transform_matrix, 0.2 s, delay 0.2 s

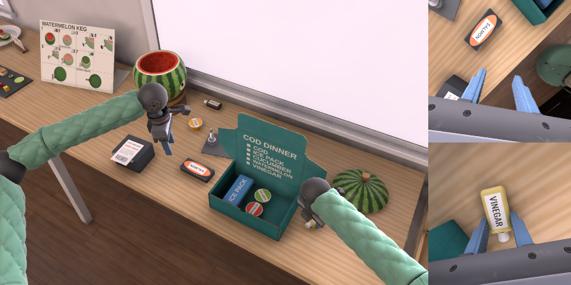R 850 -217 20, 21 -6 -98, -46 -89 -4, 36. L 783 285 220, 4 -10 -99, -90 -43 0, 45. Base. Camera 136 -271 1095, 60 35 -72, 47 -88 -5
right matrix: 0.861 -0.463 0.208 0.850 -0.462 -0.885 -0.060 -0.217 0.212 -0.044 -0.976 0.020; gripper: 0.036
left matrix: 0.426 -0.904 0.042 0.783 -0.898 -0.428 -0.100 0.285 0.108 0.005 -0.994 0.220; gripper: 0.045
base: 0.000 0.000 0.000

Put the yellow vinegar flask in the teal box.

right matrix: 0.862 -0.462 0.209 0.849 -0.462 -0.885 -0.055 -0.215 0.210 -0.049 -0.976 0.027; gripper: 0.031
left matrix: 0.426 -0.904 0.042 0.783 -0.898 -0.428 -0.100 0.283 0.109 0.005 -0.994 0.220
